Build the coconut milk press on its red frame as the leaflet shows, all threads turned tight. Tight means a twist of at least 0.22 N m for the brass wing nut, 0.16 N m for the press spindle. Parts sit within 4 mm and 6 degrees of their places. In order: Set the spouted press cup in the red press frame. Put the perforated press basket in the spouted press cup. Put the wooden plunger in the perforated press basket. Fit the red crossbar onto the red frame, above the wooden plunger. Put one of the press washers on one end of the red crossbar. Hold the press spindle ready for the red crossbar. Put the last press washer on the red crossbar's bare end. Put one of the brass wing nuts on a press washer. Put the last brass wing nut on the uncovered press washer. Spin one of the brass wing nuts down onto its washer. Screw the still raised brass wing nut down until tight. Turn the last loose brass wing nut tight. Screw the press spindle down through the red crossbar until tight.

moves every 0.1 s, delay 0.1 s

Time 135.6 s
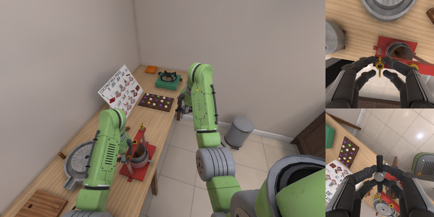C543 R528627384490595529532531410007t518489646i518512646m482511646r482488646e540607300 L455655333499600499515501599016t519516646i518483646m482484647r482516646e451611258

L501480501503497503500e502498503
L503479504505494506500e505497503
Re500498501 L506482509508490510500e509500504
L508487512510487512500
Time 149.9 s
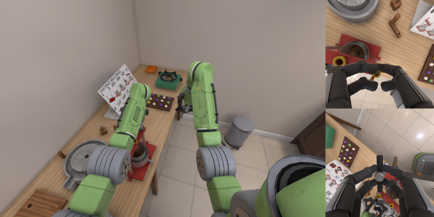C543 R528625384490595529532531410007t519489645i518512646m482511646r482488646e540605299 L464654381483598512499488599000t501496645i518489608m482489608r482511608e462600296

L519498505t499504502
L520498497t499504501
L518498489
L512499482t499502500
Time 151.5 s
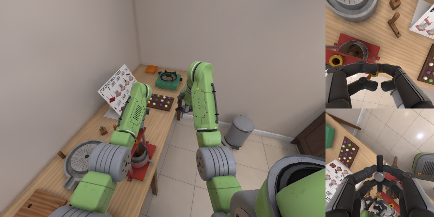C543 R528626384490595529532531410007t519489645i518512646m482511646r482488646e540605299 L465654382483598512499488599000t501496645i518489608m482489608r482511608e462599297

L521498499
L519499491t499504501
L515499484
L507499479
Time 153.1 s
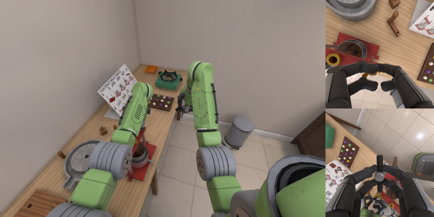C543 R528626384490595529532531410007t519489645i518512646m482511646r482488646e540605299 L467655383483598512499488599000t501496645i518489608m482489608r482511608e463598298

L520498493t499504502e510498499
L516499485t499503501e507510493
Re500500502 L510499480e503514487
L501500478t499499499
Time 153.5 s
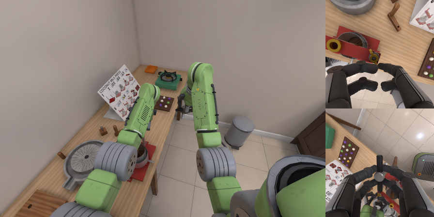C543 R528626384490595529532531410007t518489646i518512646m482511646r482488646e539606299 L474656380483598512499487599000t501503648i518489608m482489608r482511608e466598297

L493500479
L486500483t499496498
L481500489t500495498
L478500497t500495499
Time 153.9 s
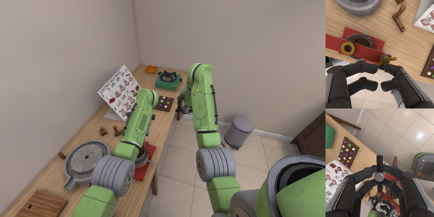C543 R527627384490595529532531410007t518489646i518512646m482511646r482488646e539606299 L471656373483598513499487599000t499504648i518489608m482489608r482511608e464605290

L478500504t500496499
L483499510
L489500513t501500500
L495500513t501500500
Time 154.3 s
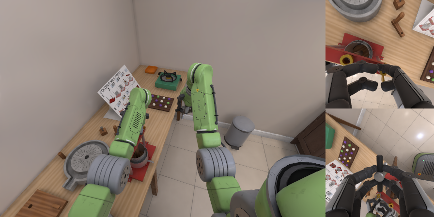C543 R527627384490595529532531410007t518489646i518512646m482511646r482488646e539606299 L464656376483598512499487599000t499497646i518489608m482489608r482511608e461605292

L499499509
hold
L500497497t500503501
Lt500504501
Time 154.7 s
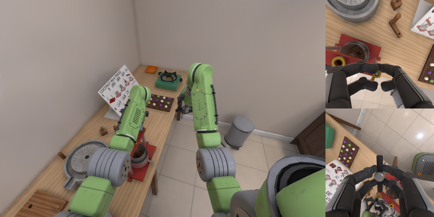C543 R528627384490595529532531410007t518489646i518512646m482511646r482488646e540606299 L464656379483598512499488599000t500496645i518489608m482489608r482511608e461602295

Lt500504501
hold
hold
L499490499500499500500
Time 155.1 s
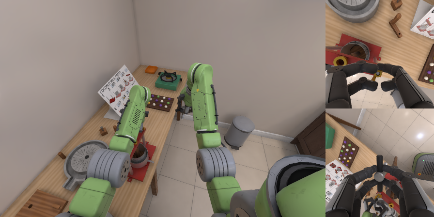C543 R528627384490595529532531410007t518489646i518512646m482511646r482488646e539606299 L463656379483598512499487599000t501500646i518489608m482489608r482511608e461602295

L500481498501494499500t499501501
L501483498503476495500
L502490497504458492500
L502494497505450491500t500499500
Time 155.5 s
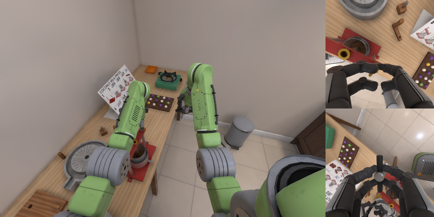C543 R528627384490595529532531410007t518489646i518512646m482511646r482488646e539606299 L464651379485598511474485595000t500501647i518489608m482489608r482511608e461600295

L502496498505449491500
L502498498504449492500
L502497498503449492500
L503496498502448492500
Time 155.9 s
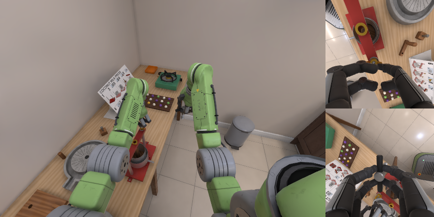C543 R528627384490595529532531410007t518489646i518512646m482511646r482488646e540606299 L465649378490599507414488549000t500500647i518489608m482489608r482511608e460601298

L502497498501448493500
L502497498500448494500
L502496497500449494500
L503496497500450495500
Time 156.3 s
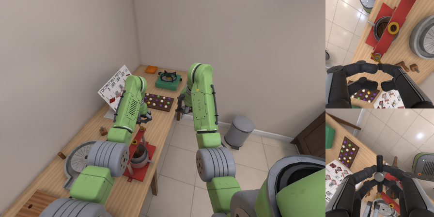C543 R528627384490595529532531410007t518489646i518512646m482511646r482488646e539606299 L467648378496600503404497473000t500500647i518489608m482489608r482511608e460600300

L503496497499455496500
L502497498499472498500
L500498498500490499500
hold
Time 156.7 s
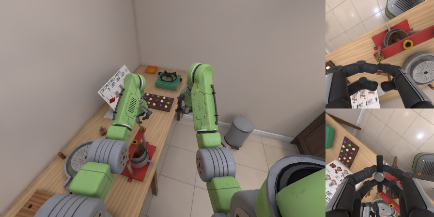C543 R528627384490595529532531410007t518489646i518512646m482511646r482488646e540606299 L468647378500600500430500428000t500500647i518489608m482489608r482511608e459599302

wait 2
Lt500501500i500500501r500500501
Lt503511503i500497511m500497511r500503511
Lt508534507i500480531m500480531r500520531
Lt513556504i500454537m500454538r500546537
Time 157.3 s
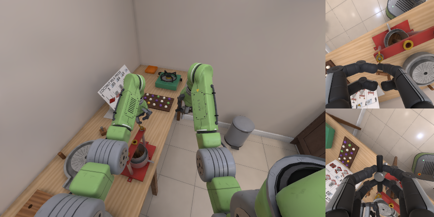C543 R528627384490595529532531410007t518489646i518512646m482511646r482488646e539606299 L468647378500600501430500428000t500502648i518488611m482488610r482512611e459599302

Lt513556498i500444526m500444526r500556526
Lt508540493i500460509m500460509r500541509
Lt506522494i500477499m500477499r500523499
hold
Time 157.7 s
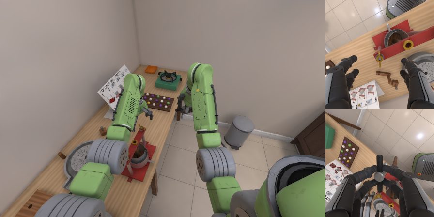C543 R528627384490595529532531410007t518489646i518512646m482511646r482488646e539606299 L468647378500600501430500428113t515564650i518434648m482435648r482565648e459599302

hold
L500508497500497500500t501497499i500503500m500503500r500497500
L500518497500494500500t501491499i500510500m500509500r500491500e500510501
L500520498500495500500t501488500i500512500m500511500r500488500
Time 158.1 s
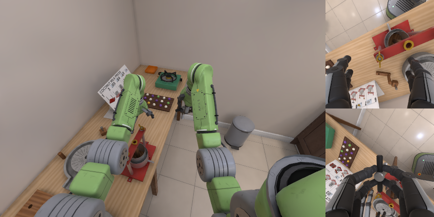C543 R528627384490595529532531410007t518489646i518512646m482511646r482488646e539606299 L469649378500600500432500427126t518573647i518427647m482427647r482573647e459600302

L499517498t500489500i500511500m500510500r500489500
L499508498t500492500i500511500m500510500r500489500
L499503497t500494500i500511500m500510500r500489500
Lt500496500i500511500m500510500r500489500
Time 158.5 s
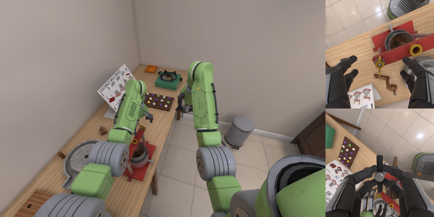C543 R528625384490595529532531410007t518489646i518512646m482511646r482488646e539605299 L469655378500600500435500424101t518559647i518441647m482440647r482559647e459602301

Lt500502500i500504500m500503500r500496500
Lt500501500i500504500m500503500r500496500
Lt500498500i500504500m500503500r500496500
Lt500494500
